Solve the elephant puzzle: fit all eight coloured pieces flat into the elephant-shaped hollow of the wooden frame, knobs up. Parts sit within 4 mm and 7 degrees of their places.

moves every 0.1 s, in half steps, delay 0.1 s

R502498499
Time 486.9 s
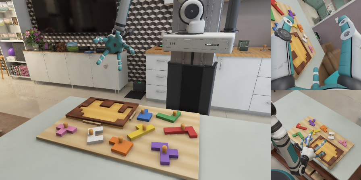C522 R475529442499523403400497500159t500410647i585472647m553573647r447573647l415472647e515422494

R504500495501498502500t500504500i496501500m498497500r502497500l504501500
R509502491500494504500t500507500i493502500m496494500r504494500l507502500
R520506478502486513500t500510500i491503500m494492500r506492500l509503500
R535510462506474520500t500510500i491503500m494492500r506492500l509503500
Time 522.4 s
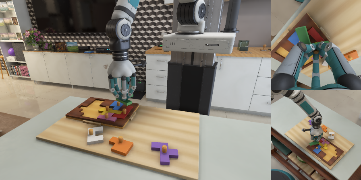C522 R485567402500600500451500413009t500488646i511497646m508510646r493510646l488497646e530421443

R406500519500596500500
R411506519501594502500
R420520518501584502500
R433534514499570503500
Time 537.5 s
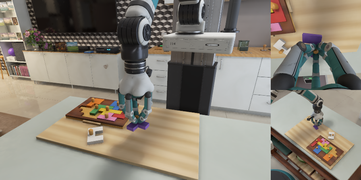C522 R498567364500600499510499401009t500488646i511496647m507509647r493510646l488496646e536431425

R399498596501570502500
R398498595501570502500
R400498594501570502500
R400498596500570500500
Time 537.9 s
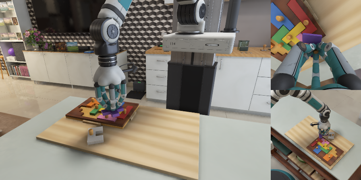C522 R476567384500600500458500409009t500488646i511496647m507509647r493510646l488496646e525430435

R400498596500570500500
R401498593501568502500
R418500577501558502500
R439506560501544502500
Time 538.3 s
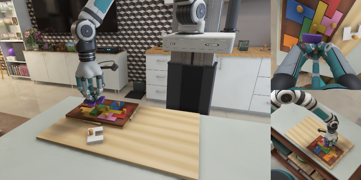C522 R454566404500600500418500442009t500488646i511496647m507509647r493510646l488496646e515433444

R465520533501524502500
R488534513
R501536502500502500500
R503530501500500500500
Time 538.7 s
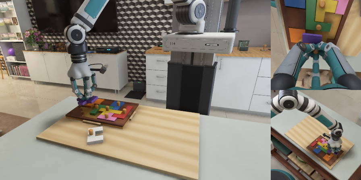C522 R445571412500600500408500461009t500488646i511496647m507509647r493510646l488496646e509437447

R503514501
R503504501
hold
hold
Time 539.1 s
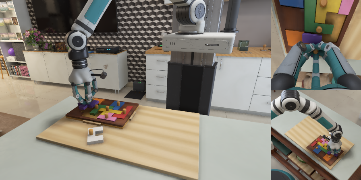C522 R445575412500600500408500461009t500488646i511496647m507509647r493510646l488496646e507440447

hold
hold
hold
R504496500
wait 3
